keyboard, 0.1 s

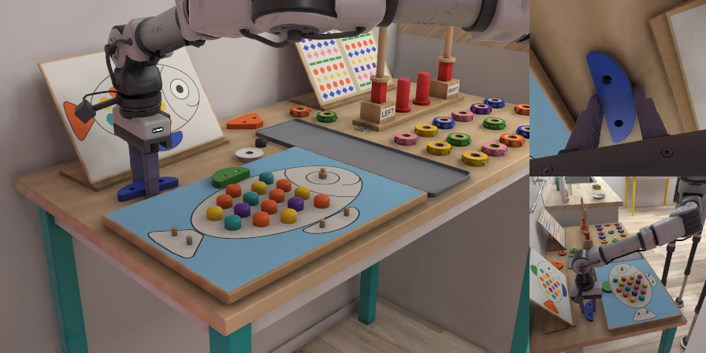R -198 417 945, -1 100 -1, -60 0 80, 34. Base. Camera 1200, 0 40 92, 100 1 0

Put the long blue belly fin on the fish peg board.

> r2 x33
